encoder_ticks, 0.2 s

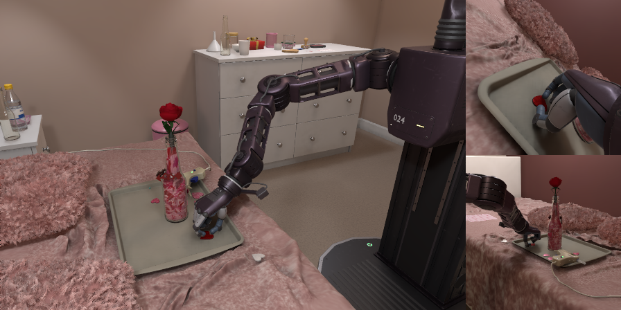R joints 78 29 -110 77 24 -33 82, 640 -87 2, 23 6 -97, 95 22 24, 7, tips 14 26 91, 15 54 92, 6 36 62, -9 34 55, -18 33 50. Torso joints 437. Camera 861 524 514, -39 -82 -42, -91 42 1
2932,2382,791,2923,2324,1674,2981,7,14,26,91,15,54,92,6,36,62,-9,34,55,-18,33,50,437

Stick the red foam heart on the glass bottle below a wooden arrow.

2932,2379,791,2919,2327,1675,2980,8,15,24,92,14,54,91,6,37,61,-9,34,55,-18,33,49,437
